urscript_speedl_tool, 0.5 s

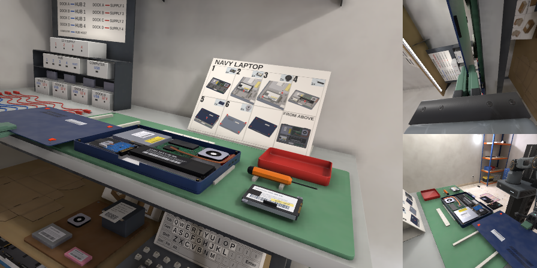R -473 229 668, 46 -1 89, 0 100 1, 2. Base. Camera 257, 3 27 96, 99 -12 0

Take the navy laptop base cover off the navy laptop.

speedl(in_tool([0.002, 0.017, 0.001, 0.00, 0.00, 0.00]), a=5)
rq_move(255)
set_base([0.000, 0.000, 0.000])
